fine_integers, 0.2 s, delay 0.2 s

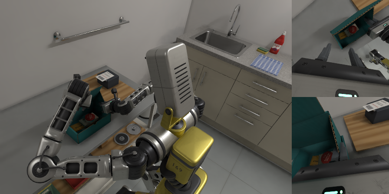R 514 -6 880, 89 0 -45, -2 -100 -3, 2. L 434 202 1034, 47 -17 -87, -67 -71 -22, 56. Base. Camera -185 549 1676, 45 -64 -63, -75 -65 13
51401,-561,87988,-26570,482,-16375,198,43447,20197,103374,-27615,11835,-7980,5623,0,0,0

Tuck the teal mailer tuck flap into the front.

51418,-573,87901,-26577,521,-16292,16,48171,17270,105853,-26163,15607,-5734,5623,14,0,0
